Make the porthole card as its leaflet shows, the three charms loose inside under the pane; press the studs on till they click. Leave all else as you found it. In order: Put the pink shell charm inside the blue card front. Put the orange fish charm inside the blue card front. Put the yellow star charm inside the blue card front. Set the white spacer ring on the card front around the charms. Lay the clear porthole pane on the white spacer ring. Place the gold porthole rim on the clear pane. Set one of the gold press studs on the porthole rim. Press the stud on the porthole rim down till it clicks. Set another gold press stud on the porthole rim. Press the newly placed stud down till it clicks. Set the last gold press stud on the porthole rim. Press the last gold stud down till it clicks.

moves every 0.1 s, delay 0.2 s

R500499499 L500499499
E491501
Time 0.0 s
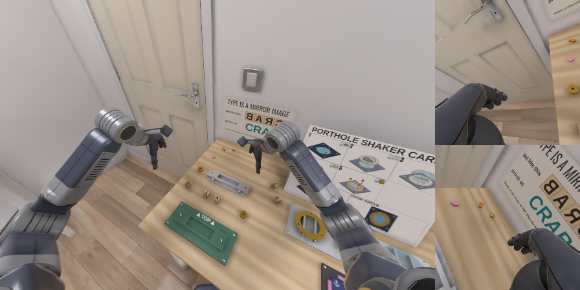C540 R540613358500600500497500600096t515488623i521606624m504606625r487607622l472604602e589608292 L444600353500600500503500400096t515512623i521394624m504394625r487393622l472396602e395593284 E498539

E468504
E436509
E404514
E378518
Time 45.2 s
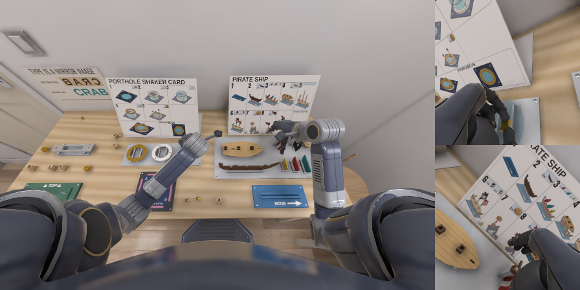C559 R563634336500600499481501598096t515488623i521606624m504606625r487607622l472604602e582627251 L471656338500600499551499414002t518466606i519442608m507455563r490457556l478458551e431629263 E500558

B459538500
L499500499 B456541500
B455543500
B455542500
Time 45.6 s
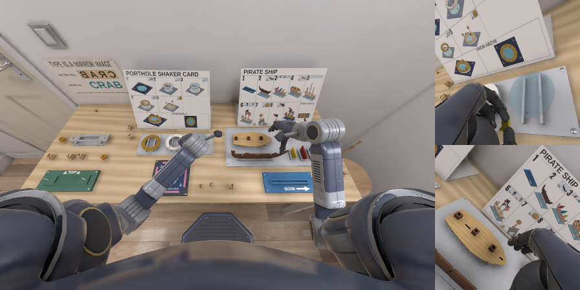C559 R564633337500600500481500598096t515488623i521606624m504606625r487607622l472604602e585627253 L471656338500600499551500414002t518466606i519442608m507455563r490457556l478458551e434629265 E500558

B457540500
B462536500
B468530500
B475523500
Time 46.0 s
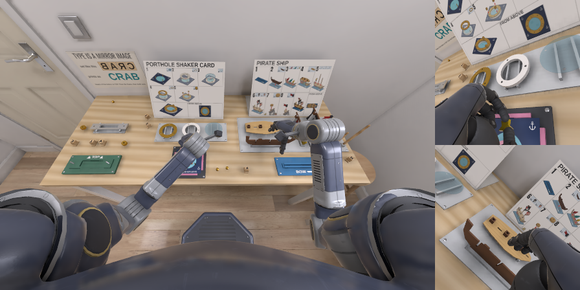C559 R564633337500600500481500598096t515488623i521606624m504606625r487607622l472604602e585627254 L472656339500600500551500414002t518466606i519442608m507455563r490457556l478458551e434629266 E500558

B483516500
B493507500
hold
hold
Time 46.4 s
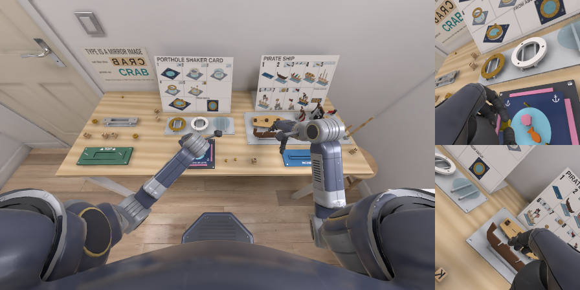C559 R564633338500600500481500598096t515488623i521606624m504606625r487607622l472604602e584627253 L472656339500600500551500414002t518466606i519442608m507455563r490457556l478458551e433629265 E500558

hold
hold
hold
hold
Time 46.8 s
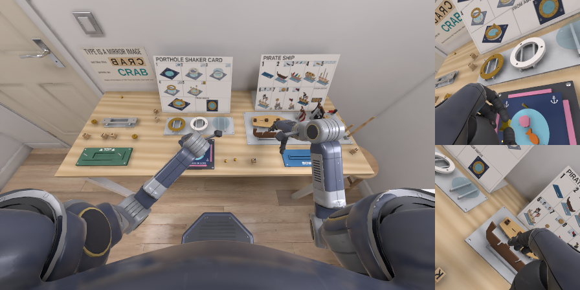C559 R564633337500600500481500598096t515488623i521606624m504606625r487607622l472604602e582627251 L471656338500600499551499414002t518466606i519442608m507455563r490457556l478458551e431629263 E500558

hold
hold
hold
L500509495
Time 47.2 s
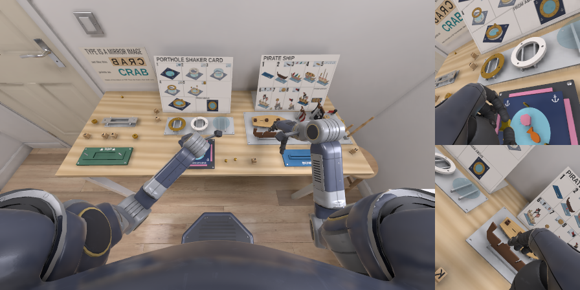C559 R564633337500600500481500598096t515488623i521606624m504606625r487607622l472604602e583627251 L471656339500600499551499414002t518466606i519442608m507455563r490457556l478458551e431629263 E500558

L501519492
L501520494
L500516497
L500509499501500500500
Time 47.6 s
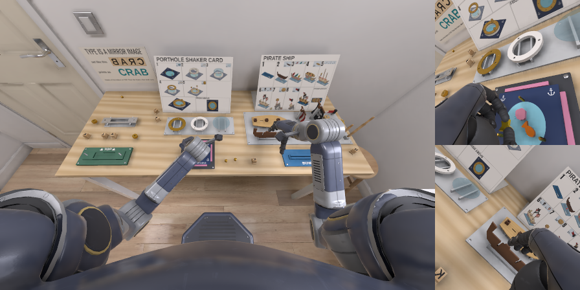C559 R564633337500600500481500598096t515488623i521606624m504606625r487607622l472604602e583627251 L472661337500600499551499414002t518466606i519442608m507455563r490457556l478458551e433631260 E500558

hold
hold
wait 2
L499505500
L499509501
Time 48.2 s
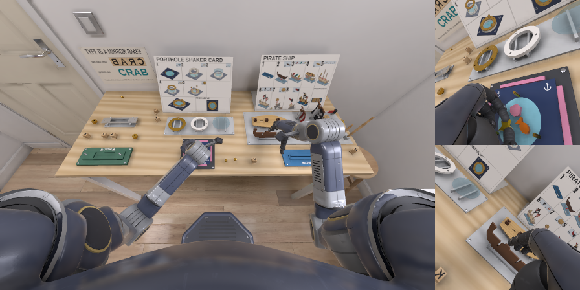C559 R564633337500600500481500598096t515488623i521606624m504606625r487607622l472604602e583627251 L472665337500600500551500414002t518466606i519442608m507455563r490457556l478458551e434631256 E500558

L499507501
hold
hold
hold
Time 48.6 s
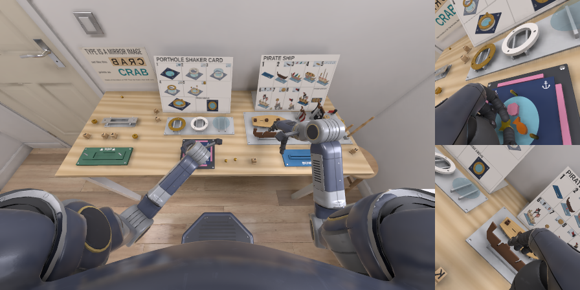C559 R564633337500600500481500598096t515488623i521606624m504606625r487607622l472604602e583627251 L472667337500600500551500414002t518466606i519442608m507455563r490457556l478458551e434632256 E500558

hold
Lt500496498i500505498
L500499499t500498499i500502499
Lt500501500i500499500
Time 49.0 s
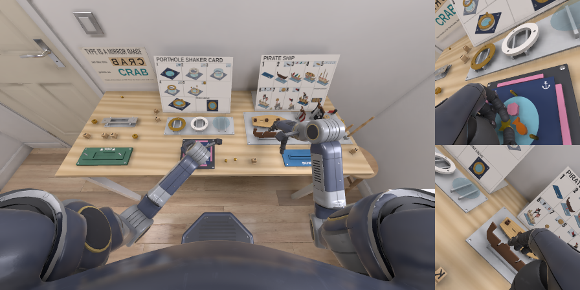C559 R564633337500600500481500598096t515488623i521606624m504606625r487607622l472604602e583627251 L472667337500600500551500414003t518466606i519442608m507455563r490457556l478458551e434632256 E500558

Lt500502500i500498500
Lt500504502i500496500
Lt500505501i500496500
Lt499507500i499491500m500501504r500501502l500501501
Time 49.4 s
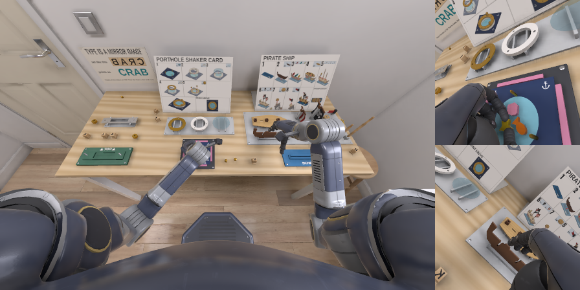C559 R564633337500600500481500598096t515488623i521606624m504606625r487607622l472604602e583627251 L472667337500600500551500414005t518468606i519441608m507455563r490457556l478458551e434632256 E500558

Lm500502507r500502506l501502505
Lt500503499m500502508r500502504l500502504
Lm500500506r500501507l501502506
Lm500500504r500501505
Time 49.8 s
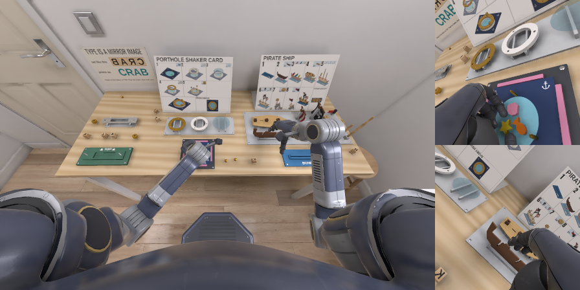C559 R564633337500600500481500598096t515488623i521606624m504606625r487607622l472604602e583627251 L472667337500600500551500414015t517475607i518432608m507457568r490458559l478460553e434632256 E500558

Lr500501505l501500504
L500497499m500500502r500500502l500500502
L500487499500501500500r500500501
L499477501500504500500
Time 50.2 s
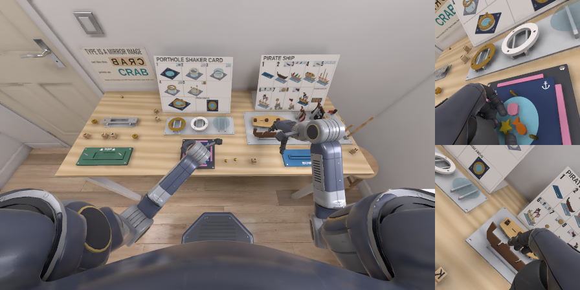C559 R564633337500600500481500598096t515488623i521606624m504606625r487607622l472604602e583627251 L472667337500600500551500414016t517475606i518431608m507457573r490460565l479461559e434632256 E500558

L499475515500515500500e486493518
L500479531500527500500e478488526
L500486537500533500500e476486526
L500492536500534499500e476484524
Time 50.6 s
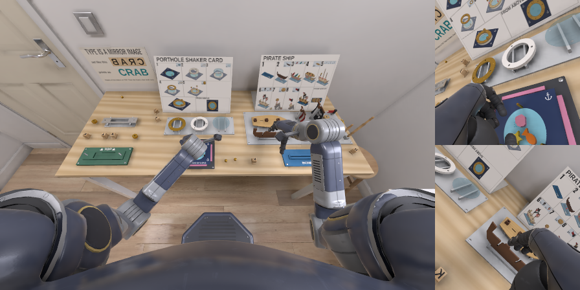C559 R564633337500600500481500598096t515488623i521606624m504606625r487607622l472604602e583627251 L472658342500600500536500407016t517475606i518431608m507457574r490460566l478461559e431630260 E500558

L500493534500534499500e475481525
L500493532501535499500e476477527
L500494532501535499500
L499494534500534499500
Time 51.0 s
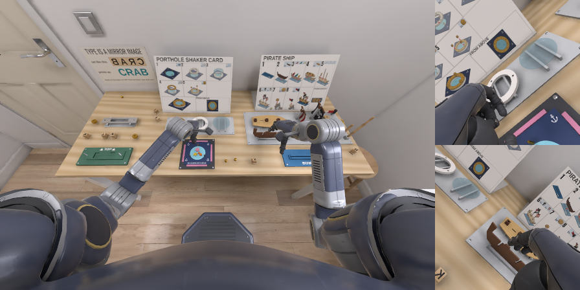C559 R564633337500600500481500598096t515488623i521606624m504606625r487607622l472604602e583627251 L472654358500600499485499401016t517475606i518431608m507457574r490460566l478461559e420623272 E500558

L500494537500534499500
L500493539501533499500
L501497535501526499500
L501503527501516499500
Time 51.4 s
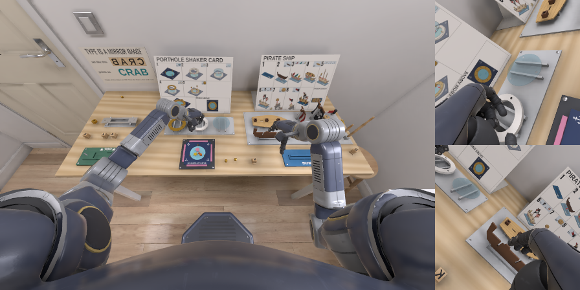C559 R564633337500600500481500598096t515488623i521606624m504606625r487607622l472604602e583627251 L473652374499600499437499422016t517475606i518431608m507457574r490460566l478461559e414610287 E500558

L500504514501508499500
L500501504
hold
hold
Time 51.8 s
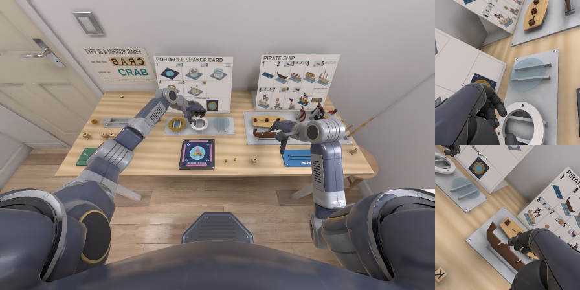C559 R564633337500600500481500598096t515488623i521606624m504606625r487607622l472604602e583627250 L473653383500600500422500438016t517475606i518431608m507457574r490460566l478461559e419601298 E500558

hold
Lt500502503i499497505m499500503
Lt500510513i500486514m499498519
Lt500524518i503473517m498478541
Lt499531514i505470511m500453547
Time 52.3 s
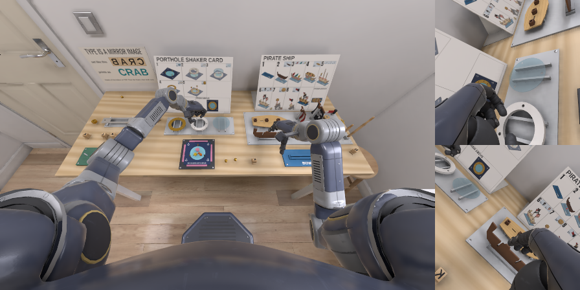C559 R564633337500600500481500598096t515488623i521606624m504606625r487607622l472604602e583627251 L473653384501600500422501438016t517475607i517431609m506457575r490460566l478461559e420601298 E500558

Lt499526505i505478503m501441531
Lt498514499i504491499m502458511
Lt498507498i503497499m501478500
Lt499503499
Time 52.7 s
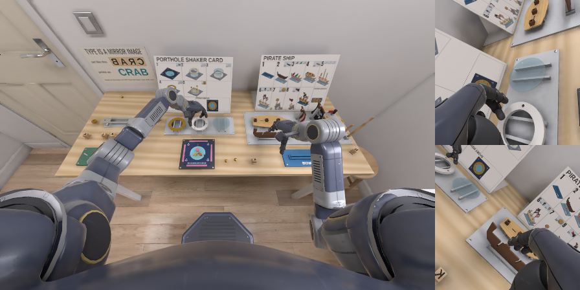C559 R564633337500600500481500598096t515488623i521606624m504606625r487607622l472604602e583627251 L473653384501600500422501438084t517506625i521397625m505416625r490460566l478461559e420601298 E500558

hold
Lt500495502i498494498m498489498r500501495l501501496
Li498495498m498488497
Li499495498m498489497r500502496
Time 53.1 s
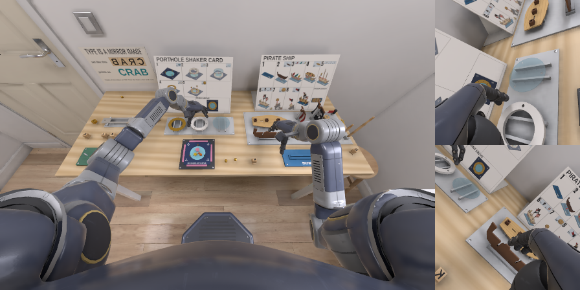C559 R564633337500600500481500598096t515488623i521606624m504606625r487607622l472604602e583627251 L473653384501600500422501438096t515512623i524397625m506394625r490460566l479461559e420601298 E500558

Li500495498m499492498r500502496l500500498
Ll500500499
Li500495498m500496500
Li500495498m500497500
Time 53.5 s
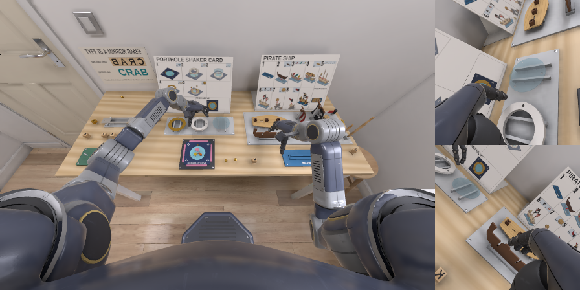C559 R564633337500600500481500598096t515488623i521606624m504606625r487607622l472604602e583627251 L473653384501600500422501438096t515506625i522392623m504380622r491462560l479462555e420601298 E500558

Li500495498
Li500495498
Li500495498
Li501494497
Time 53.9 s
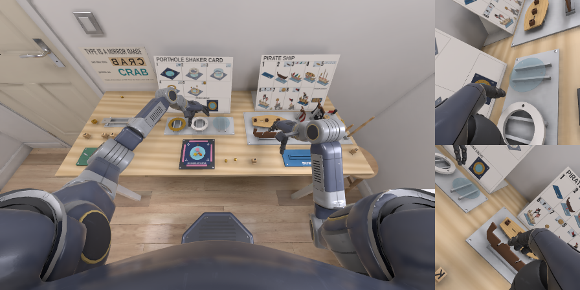C559 R564633337500600500481500598096t515488623i521606624m504606625r487607622l472604602e583627251 L473653384501600500422501438096t515506625i522386621m504376622r491463559l479462554e420601298 E500558

hold
Li501495497
L500503499
L500512500i500498499
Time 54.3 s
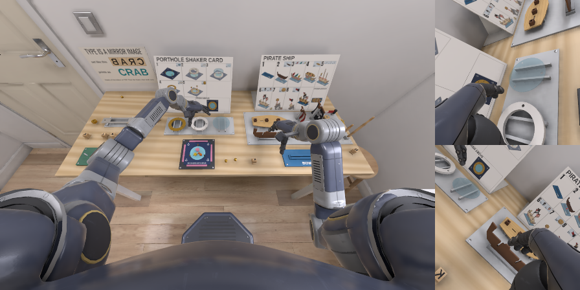C559 R564633337500600500481500598096t515488623i521606624m504606625r487607622l472604602e583627251 L473653384501600500422501438096t515506625i523380617m504376622r491463559l479462554e420601298 E500558

L500518501
L500519500
L500515499
L500507499
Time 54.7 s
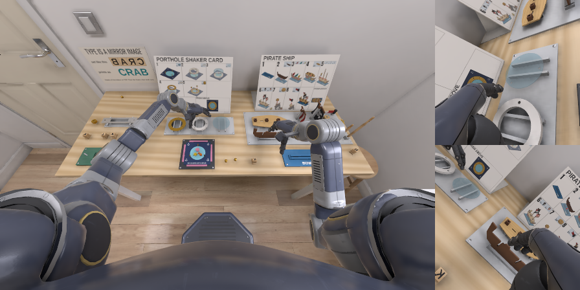C559 R564633337500600500481500598096t515488623i521606624m504606625r487607622l472604602e583627251 L473659384501600500422500438096t515506625i523377616m504376622r491463559l479462554e422602298 E500558

hold
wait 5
Lt499501499i499505503m500507503
Li499506504
Lt499499500i499506504m500507503
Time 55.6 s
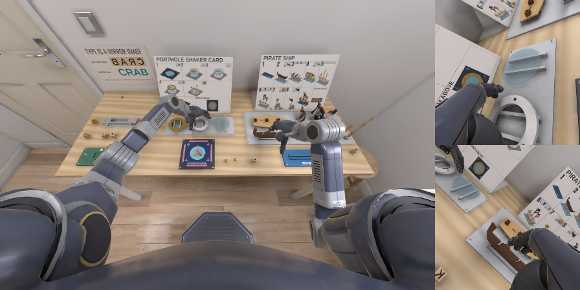C559 R564633337500600500481500598096t515488623i521606624m504606625r487607622l472604602e583627251 L473662384501600500422501437096t515506625i523377616m504376622r491463559l479462554e423604298 E500558

Lt500495500i499507503m500507502
Lt500493500i499507503m500507502
Lm500507502
Lt500495500i500499500m500508502
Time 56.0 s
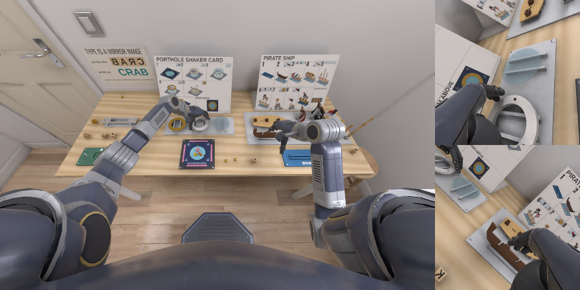C559 R564633337500600500481500598096t515488623i521606624m504606625r487607622l472604602e583627251 L473662384501600500422501437096t514506624i522385620m504384626r491463559l479462554e423604298 E500558

L500499499t501493501i500497499
Lt501492501i500497499m500505501
Lt499492501m500507501
Lt499494501
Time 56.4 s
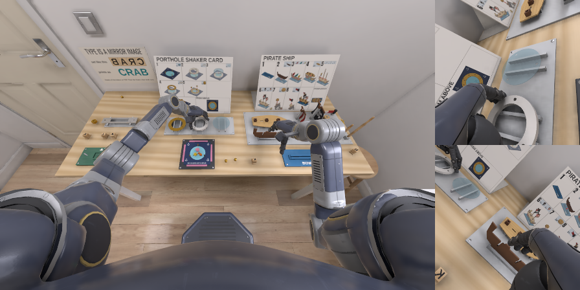C559 R564633337500600500481500598096t515488623i521606624m504606625r487607622l472604602e583627251 L473662384501600500422501437096t515501624i522390622m504392628r491463559l479462554e423604298 E500558

Lt499494501
Lm500507501
L500496499
L500492498
L499484498500501500500
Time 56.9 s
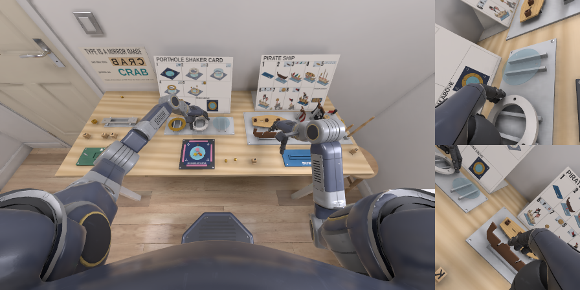C559 R564633337500600500481500598096t515488623i521606624m504606625r487607622l472604602e583627251 L473662384501600500422501437096t515501625i522388622m504392627r491463559l479462554e423604298 E500558

L499477494500503500500e490493501
L500477478500507500500e482499491
L499483459500511500500e478509479
L499490448500514499500e479515472
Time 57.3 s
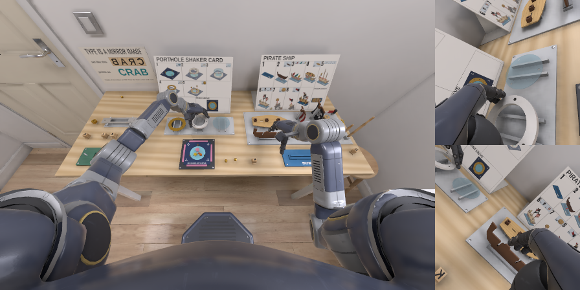C559 R564633337500600500481500598096t515488623i521606624m504606625r487607622l472604602e583627251 L473655383501600500421501439096t515501625i522388622m504392627r491463559l479462554e420602298 E500558

L499495444499516499500e482516470
L499500442499517500500e486516470
L500503444499516500500e489516469
L500506449499513500500e493515470
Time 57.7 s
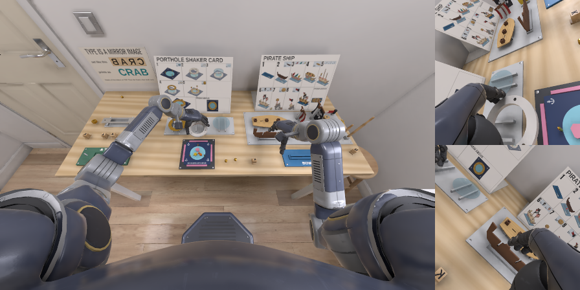C559 R564633337500600500481500598096t515488623i521606624m504606625r487607622l472604602e583627251 L473650363501600501410501456096t515501625i522388622m503392627r491463559l479462554e411608287 E500558

L500509457499510500500e496514473
L500513473499506500500
L500514489499503500500
L500509497
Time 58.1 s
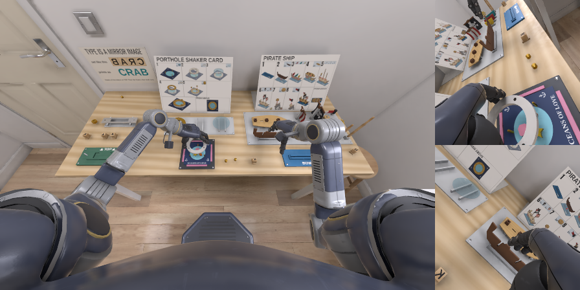C559 R564633337500600500481500598096t515488623i521606624m504606625r487607622l472604602e583627251 L473653341501600501403501475096t515501625i522388622m503392627r491463559l479462554e407615273 E500558

hold
hold
hold
L500501499498500499500
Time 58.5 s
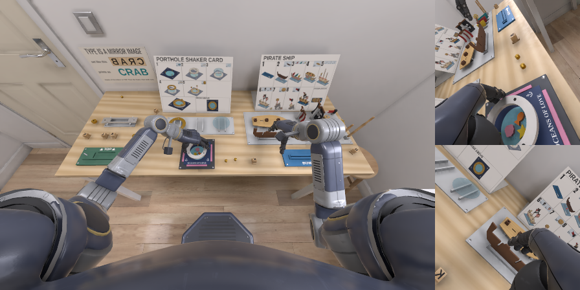C559 R564633337500600500481500598096t515488623i521606624m504606625r487607622l472604602e583627251 L473657338501600500403501477096t515501625i522388622m503392627r491463559l479462554e408616270 E500558

L500502500497500499500
L500503500
L501503499
L501503499
